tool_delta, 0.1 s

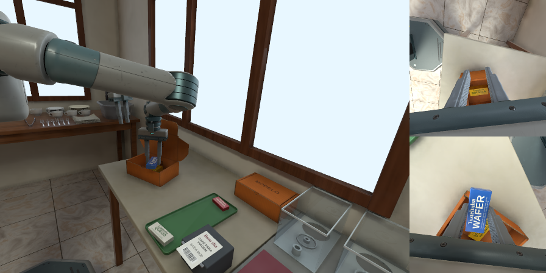R -221 427 870, 0 100 -1, -100 0 3, 44. L -451 299 1112, 12 99 -7, 47 0 88, 35. Base. Camera 556, 2 31 95, 100 -7 0

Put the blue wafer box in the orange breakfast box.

R449535500500499520498 L500500500 B500500500
